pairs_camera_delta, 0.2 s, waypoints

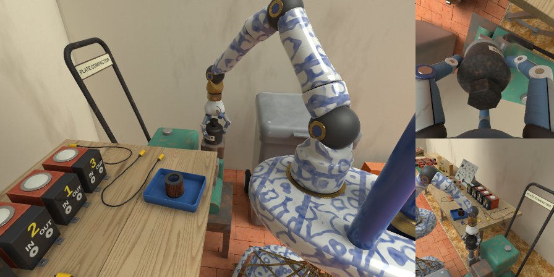R 25 -39 988, -2 84 54, -97 -15 21, 77, tips 0 -48 146, 39 23 147, -40 22 147. Base. Camera 536, 1 -84 -54

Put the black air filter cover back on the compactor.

position x=+0 y=+0 z=+2 rotation rx=-0.7 ry=+26.7 rz=+16.7 grip=-15 thumb thumb_x=-1 thumb_y=+11 thumb_z=-1 index index_x=-17 index_y=-6 index_z=-3 middle middle_x=+19 middle_y=-9 middle_z=-4 | base forward=+0 left=+0 turn_left=+0.0
